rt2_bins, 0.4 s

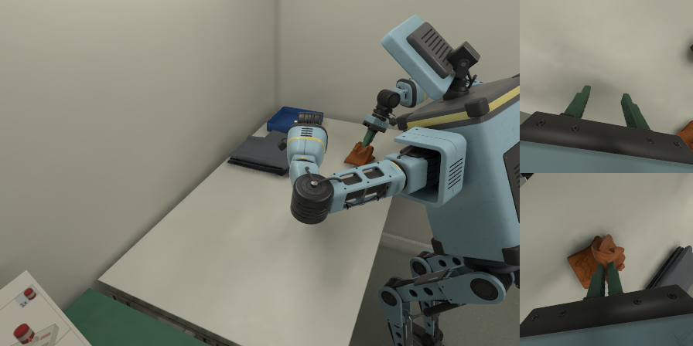R 467 -95 79, 6 46 -88, 10 88 47, 7. L 382 359 146, 0 0 -100, 57 -82 0, 56. Base. Camera -305 1108 839, 65 -52 -55, -64 -77 -2

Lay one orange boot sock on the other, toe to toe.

0 132 111 118 159 125 106 239 128 128 128 128 128 128 125 128 128 128
